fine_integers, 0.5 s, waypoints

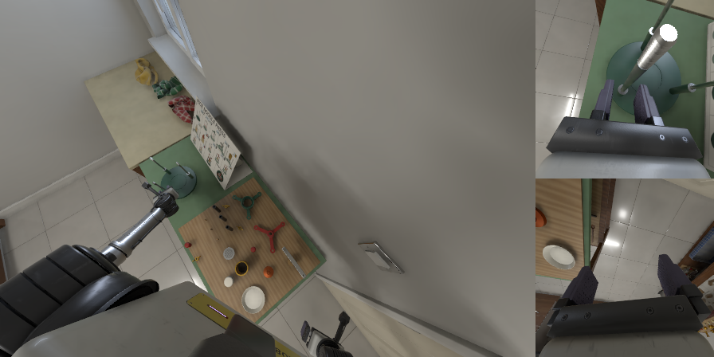R 50 -250 203, 0 0 -100, 0 -100 0, 94. L 221 605 104, 29 70 -66, 92 -40 -1, 34. Base. Head 27 68. Camera 211 26 959, 33 17 -93, 46 -89 0
4993,-25039,20262,31393,-8,-10,9400,22119,60483,10378,-20926,-13702,-9479,3360,0,0,0,4756,11861

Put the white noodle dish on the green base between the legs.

5007,-24999,20281,31393,-7,-3,9400,20789,57742,20078,-24546,-15997,-3966,3360,1,5,0,4747,11861
